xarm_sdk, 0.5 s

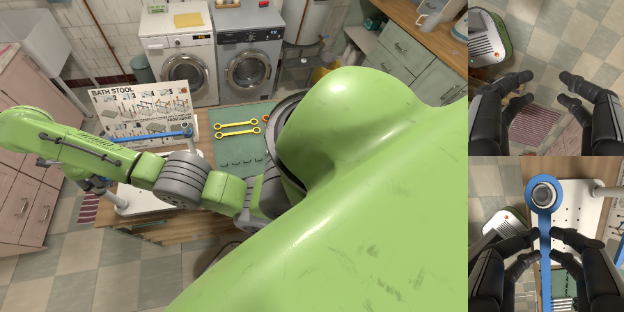R 535 36 279, 5 -5 -100, 78 -62 7, 9, tips 18 -14 145, 18 11 145, -18 11 146, -18 -14 145. L 163 585 162, 0 0 -100, 26 97 0, 34, tips 18 25 146, 18 -25 146, -18 -25 147, -18 25 147. Base. Head -47 59. Camera 79 -47 813, 35 -38 -85, -73 -68 0
right.set_servo_cartesian([534.5, 36.4, 279.0, 176.2, 0.4, 51.7])
right.set_gripper_position(61)
right.move_thumb(18.4, -13.5, 145.0)
right.move_index(18.4, 11.5, 145.5)
right.move_middle(-18.4, 11.2, 145.7)
right.move_ring(-18.4, -13.9, 145.2)
left.set_servo_cartesian([162.6, 585.4, 161.6, 179.9, -0.2, 165.1])
left.set_gripper_position(231)
left.move_thumb(18.2, 25.1, 146.5)
left.move_index(18.4, -25.2, 146.4)
left.move_middle(-18.4, -25.0, 146.5)
left.move_ring(-18.4, 25.0, 146.5)
base.move(0.0, 0.0, 0.0)
head.move(-47.2, 58.7)

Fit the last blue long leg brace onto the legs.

right.set_servo_cartesian([533.1, 37.0, 270.9, 175.8, 1.0, 51.7])
right.set_gripper_position(0)
right.move_thumb(18.4, 14.4, 128.7)
right.move_index(18.4, -29.5, 116.2)
right.move_middle(-18.4, -29.7, 116.4)
right.move_ring(-18.4, 26.2, 118.0)
left.set_servo_cartesian([162.5, 585.2, 161.6, 179.9, -0.2, 165.1])
left.set_gripper_position(233)
left.move_thumb(18.2, 25.3, 146.5)
left.move_index(18.4, -25.5, 146.5)
left.move_middle(-18.4, -24.7, 146.6)
left.move_ring(-18.4, 24.6, 146.6)
base.move(0.2, 0.0, 0.0)
head.move(-47.1, 58.7)
